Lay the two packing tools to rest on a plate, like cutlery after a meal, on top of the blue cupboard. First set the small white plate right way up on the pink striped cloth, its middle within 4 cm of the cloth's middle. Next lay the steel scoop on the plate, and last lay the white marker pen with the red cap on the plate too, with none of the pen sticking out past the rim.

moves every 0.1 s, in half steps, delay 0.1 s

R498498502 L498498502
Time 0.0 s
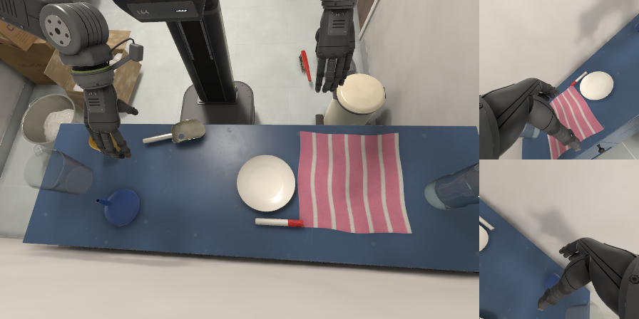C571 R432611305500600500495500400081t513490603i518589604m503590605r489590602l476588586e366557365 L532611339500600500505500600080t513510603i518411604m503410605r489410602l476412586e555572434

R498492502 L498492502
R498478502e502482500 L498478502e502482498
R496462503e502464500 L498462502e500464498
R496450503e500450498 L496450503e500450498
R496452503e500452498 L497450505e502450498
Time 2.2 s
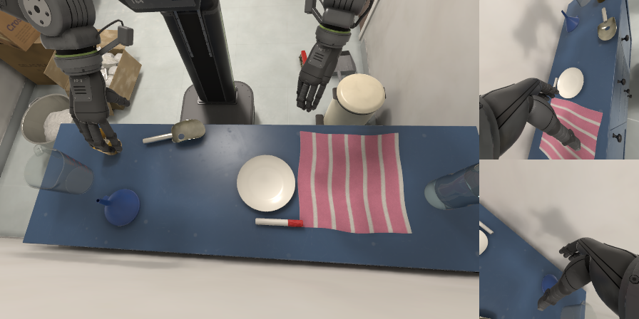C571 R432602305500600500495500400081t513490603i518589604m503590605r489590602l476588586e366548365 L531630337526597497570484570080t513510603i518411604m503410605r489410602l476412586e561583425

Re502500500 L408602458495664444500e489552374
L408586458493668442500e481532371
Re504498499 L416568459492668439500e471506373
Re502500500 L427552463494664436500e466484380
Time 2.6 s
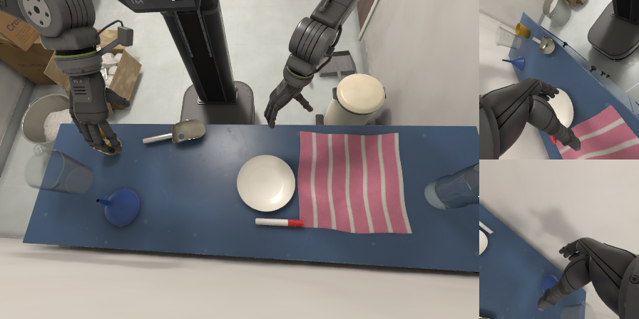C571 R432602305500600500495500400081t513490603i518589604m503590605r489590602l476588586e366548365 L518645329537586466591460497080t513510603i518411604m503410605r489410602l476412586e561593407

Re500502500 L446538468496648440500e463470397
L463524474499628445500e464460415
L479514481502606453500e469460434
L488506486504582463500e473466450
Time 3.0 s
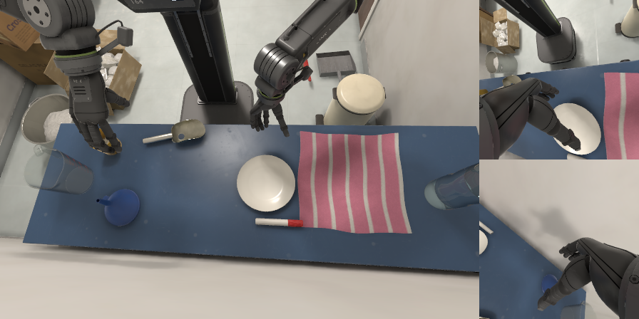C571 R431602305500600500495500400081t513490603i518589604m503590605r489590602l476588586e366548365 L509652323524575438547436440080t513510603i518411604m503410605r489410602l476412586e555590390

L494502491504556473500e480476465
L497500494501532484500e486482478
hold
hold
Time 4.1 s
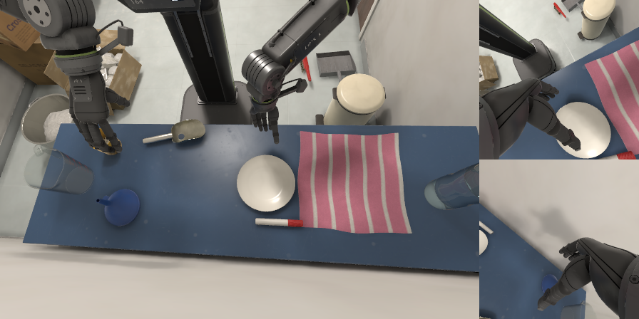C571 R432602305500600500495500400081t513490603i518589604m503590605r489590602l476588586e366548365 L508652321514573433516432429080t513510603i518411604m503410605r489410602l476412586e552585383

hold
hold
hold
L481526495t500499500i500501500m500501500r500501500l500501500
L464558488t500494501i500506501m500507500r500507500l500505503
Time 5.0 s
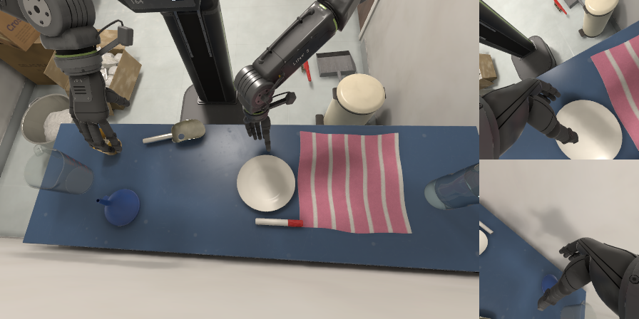C571 R432602305500600500495500400081t513490603i518589604m503590605r489590602l476588586e366548365 L502663319515573434516432428066t513500605i518422606m503421605r490421602l476419589e547587376

L488548502t500488500i500511500m500512500r500512500l500512502
L495524505t500488500i500512500m500512500r500512500l500514501
Lt500495500i500502500m500501500r500505500l500508500
L498502502t501483496i500508498m500504499r500505500l500506500
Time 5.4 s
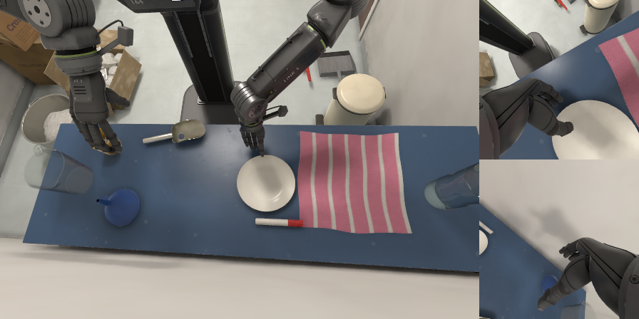C571 R432602305500600500495500400081t513490603i518589604m503590605r489590602l476588586e366548365 L499673318515573433516432429037t513485605i518436606m503435605r490435602l477432592e544591372

Lt500499500i500503500m500504500r500503500l500502500
Lt500493498i500507499m500504499l500503500
L498500502t499505502i500499501m500501501
L500514502t500503501i500499500m500501500
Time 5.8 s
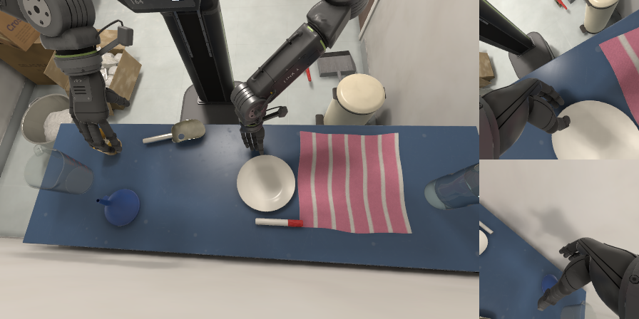C571 R432602305500600500495500400081t513490603i518589604m503590605r489590602l476588586e366548365 L499673318514573433516432429024t513478604i518442605m503440605r490440602l477438592e544592372

L502530502
L505538495e488514486
L506536489e488510486
L509524478
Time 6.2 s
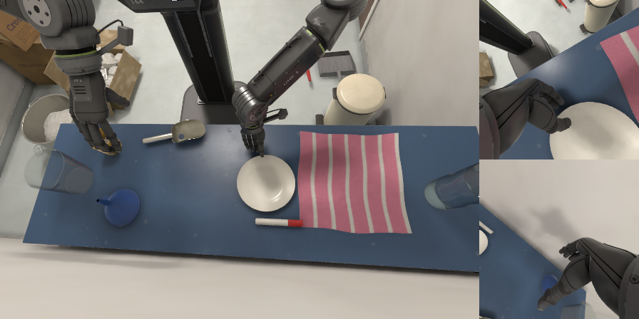C571 R432602305500600500495500400081t513490603i518589604m503590605r489590602l476588586e366548365 L500677318514573433516432429027t513480605i518441605m503441605r490440602l477439592e543593371

L508512472
L507504468
L505500469
L504500477
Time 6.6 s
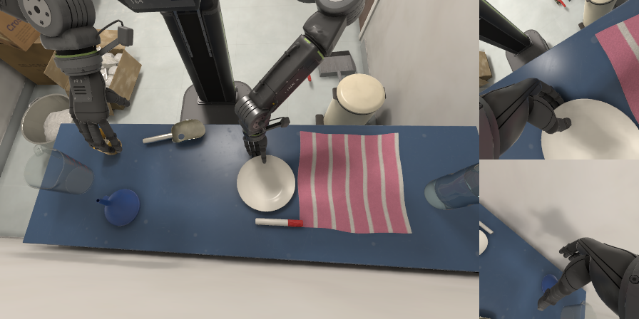C571 R432602305500600500495500400081t513490603i518589604m503590605r489590602l476588586e366547365 L501680314514573433516432428026t513480605i518441605m503441605r490440602l477439592e541594369

hold
hold
Lm500499501
hold
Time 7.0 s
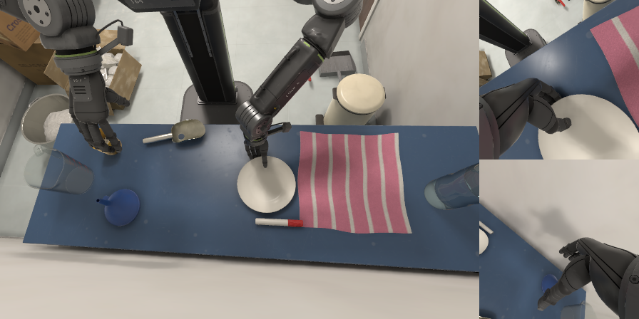C571 R432602305500600500495500400081t513490603i518589604m503590605r489590602l476588586e366547365 L502680311514573434516432428026t513480605i518441605m503441605r490440602l477439592e540594368

hold
Lt500495500i500504500m500499500r500505500l500505500
hold
Lt500495500i500504500r500501500l500505500
Lt500496500i500504500m500499500l500505500
Lt500496500i500504500l500505500
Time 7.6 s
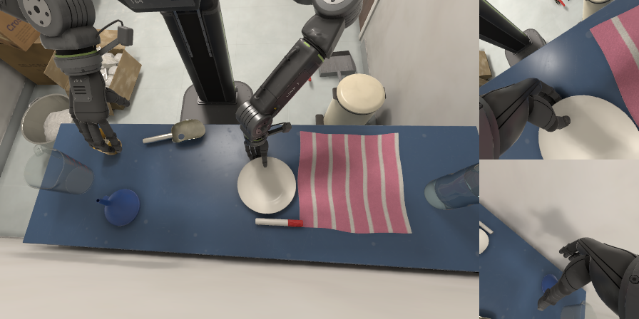C571 R432602305500600500495500400081t513490603i518589604m503590605r489590602l476588586e366547365 L502680311514573434516432428020t513476605i518444605m504442605r489443603l477444592e540594368

Lt500496500i500499500l500505500
Lt500495500i500499500r500499500l500505500
Lt500496500l500505500
Lt500496500l500504500
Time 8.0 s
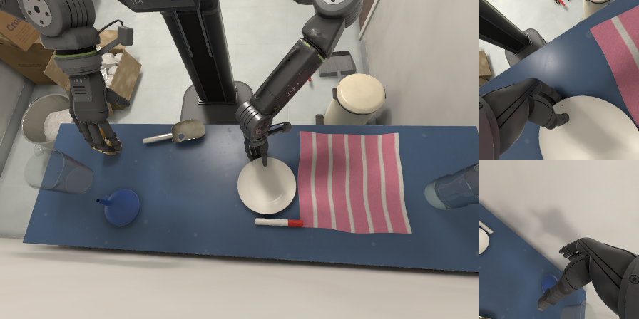C571 R432602305500600500495500400081t513490603i518589604m503590605r489590602l476588586e366547365 L502680311514573433516432428016t513471605i518444606m504442605r489442602l477449592e540594368

Lt499495500l501500500
hold
Lt500495500
Lt501492497i500507499m500502500r500502499l500496500
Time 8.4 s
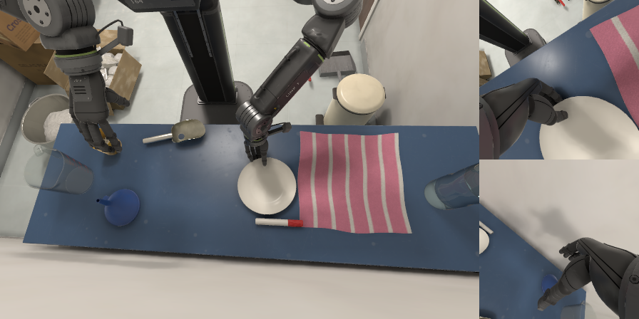C571 R432602305500600500495500400081t513490603i518589604m503590605r489590602l476588586e366547365 L502680311514573433516432428011t512466605i518444606m504442605r489441602l477451592e540594368

Lt503479490i499514496m500507499r500504499l500497500
Lt505470480i499521492m500511497r500505499l500498500
Lt505471479i499520491m500510496r500504499l500501499
Lt504474482i499521491r500504499l500503499
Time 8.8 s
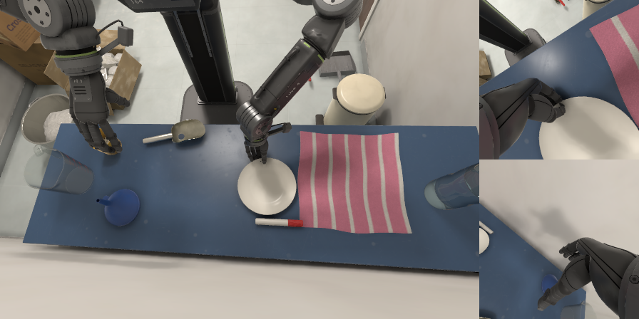C571 R432602305500600500495500400081t513490603i518589604m503590605r489590602l476588586e366547365 L502681310514573433516432428000t513457602i517448605m503446604r489444602l477448592e540594368

Li499522490
Lt504476483r501504499l500501500
hold
hold
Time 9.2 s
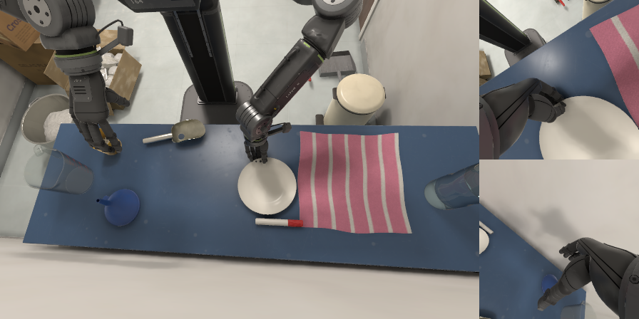C571 R432602305500600500495500400081t513490603i518589604m503590605r489590602l476588586e366547365 L502680310514573433516432429000t514456601i520448605m503446604r489445601l477451591e540594368

L498492502489500498500
L499486504479500493500
L497480507470500491500
L497476507464502490500
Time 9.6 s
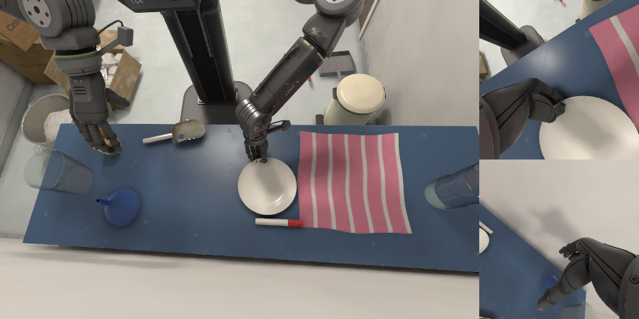C571 R432602305500600500495500400081t513490603i518589604m503590605r489590602l476588586e366547365 L502679310516569429514427433000t514456601i520448605m503446604r490445601l477451591e541594368

L497472507460502490500
L497466507456500491500
L497454507449500488500
L503442506445498487500
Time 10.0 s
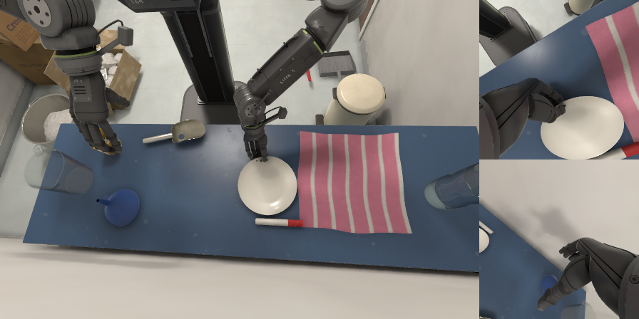C571 R432602305500600500495500400081t513490603i518589604m503590605r489590602l476588586e366547365 L502675311519552416510414449000t514458602i519449605m503447604r490446601l477451591e544594372

L529434505443492485500
L561436504447482486500t505471480i497519491m501507498
L596450502462472488500e538500557
L620468500476466492500e533496555
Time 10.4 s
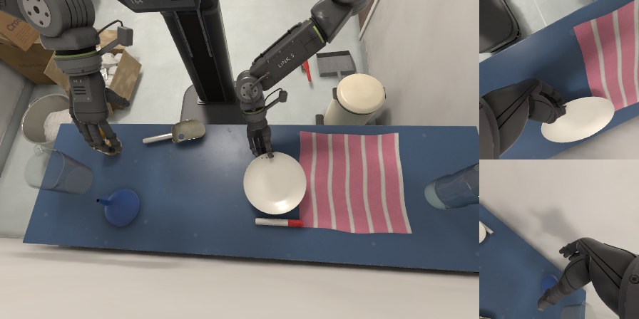C571 R432602305500600500495500400081t513490603i518589604m503590605r489590602l476588586e366547365 L508665311526525407505403475000t514460603i521451604m504446604r490447601l477451591e548595378

L632484500489462496500e529494552
L638492500495460497500
L640496501498458498500
L640498499498458498500
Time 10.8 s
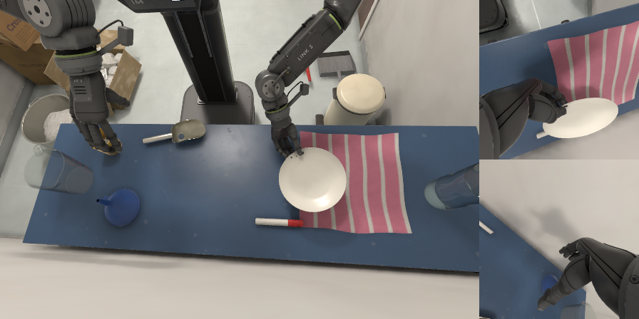C571 R432602305500600500495500400081t513490603i518589604m503590605r489590602l476588586e366548365 L529662310545518412506402483000t514460603i523452604m505446604r490446601l477451591e554594387

L634506500498460498500
L622518500498464498500
L589530501500472498500
L557536503
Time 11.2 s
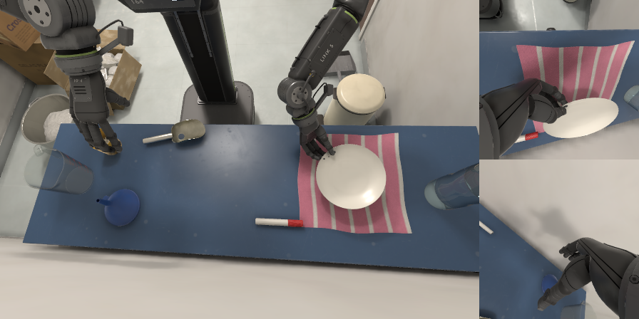C571 R432602305500600500495500400081t513490603i518589604m503590605r489590602l476588586e366548365 L550664310562518423509402485000t514460603i523452604m505446604r490446601l477451591e556595392

L525530502500490500500t505470479i493518491
L509516503
hold
hold
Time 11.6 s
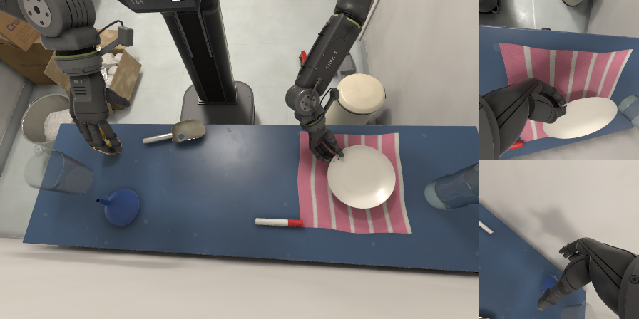C571 R432602305500600500495500400081t513490603i518589604m503590605r489590602l476588586e366548365 L556669310566518428510402485000t514460603i521451604m504446604r490446601l477451591e556596391

hold
L498516500505502505500
L498532500512502514500
L500538500525500526500
